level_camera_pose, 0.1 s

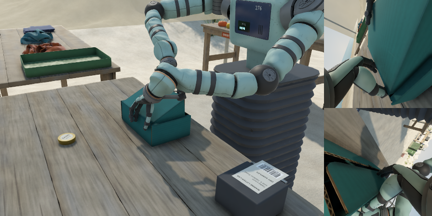R 15 387 966, -48 45 -76, 87 34 -35, 81, tips 12 -10 103, 20 83 106, 3 90 105. L -70 439 852, -22 97 -14, 57 0 -82, 56, tips 13 -5 104, 18 -73 105, 3 -74 105. Base. Camera 505, 0 41 91, 100 -1 0
R504597491452545424587534465081t500500500i500500500m500500500 L482610463478597486557500418056t500500500i500500500m500500500 B500500500

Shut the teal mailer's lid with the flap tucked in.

R506601493461552424592524469081t502500500i501498500 L483610463478597486556500417057t501501500i502498501
